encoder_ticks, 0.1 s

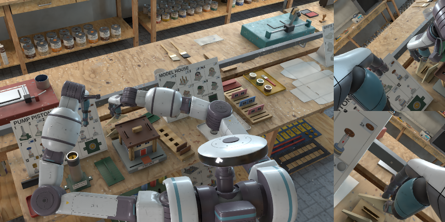R joints 127 -10 -88 63 60 -65 53, 829 398 124, 8 4 -100, 89 44 9, 1, tips 21 48 153, 34 69 154, 9 69 155. L joints 102 79 -34 104 81 -91 20, 661 541 303, 0 0 -100, -100 0 0, 119, tips 22 14 152, 30 -130 154, 6 -130 154. Torso joints 335. Camera -663 388 1449, 74 -14 -66, -16 -99 3
3493,1933,1052,2761,2727,1306,2649,1,21,48,153,34,69,154,9,69,155,3213,2944,1667,3227,2964,1012,2271,119,22,14,152,30,-130,154,6,-130,154,335

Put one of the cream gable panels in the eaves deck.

3489,1970,1086,2781,2788,1342,2515,0,23,62,149,33,62,153,8,64,152,3203,2948,1663,3230,2964,1021,2273,119,22,14,152,30,-130,154,6,-130,154,341
